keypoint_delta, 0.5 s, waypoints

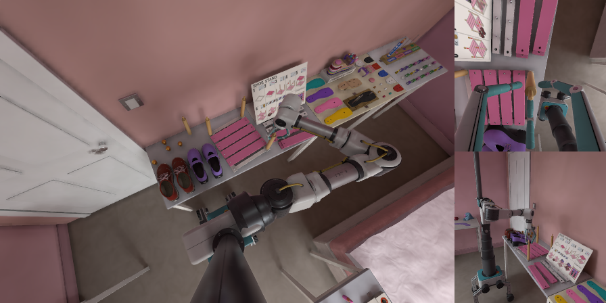R 266 937 460, 0 100 0, 7 0 -100, 41, tips 0 -27 199, 24 13 199, -24 14 199. Base. Camera 1144, 0 93 36, 100 0 0

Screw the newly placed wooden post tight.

R501500500500500483498500516t500511500i491495500m509495500 B500500500
